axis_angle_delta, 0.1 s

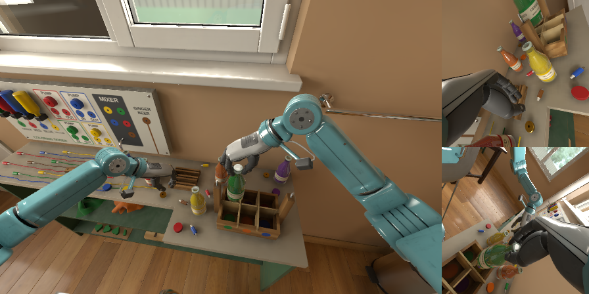R 423 6 271, 12 5 -99, -13 99 4, 18, tips 15 29 125, 22 61 126, 4 62 126. L 447 259 103, 0 0 -100, -69 72 0, 14, tips 15 -32 125, 21 -61 126, 4 -61 126. Base. Camera 127 12 639, 72 10 -69, 14 -99 0

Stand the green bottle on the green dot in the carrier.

right position: -2.4 0.9 -1.3; rotation: -0.02 0.11 0.99 4.5; gripper: 0.3; thumb: 0.2 1.9 -0.6; index: -0.1 -1.3 -0.4; middle: 0.0 -0.6 -0.2
left position: 0.0 0.0 0.0; gripper: 1.4; thumb: -0.1 0.0 0.0; index: 0.0 -0.1 0.0; middle: 0.0 0.0 0.0
base: 0.0 0.0 0.0
